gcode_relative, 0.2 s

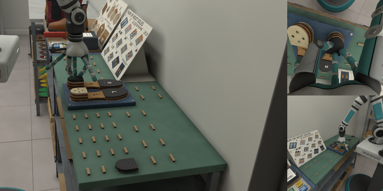R 391 150 84, -1 0 -100, 52 85 0, 25, tips 0 -21 147, 114 -37 128, 12 16 147, -12 16 147, -111 -36 129. Base. Camera 393 -1233 641, 19 89 -42, 98 -18 8

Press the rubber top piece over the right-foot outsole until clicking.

G91 G1 X-0.1 Y0.1 Z-4.0 A0.0 B0.0 C0.0 S24.7
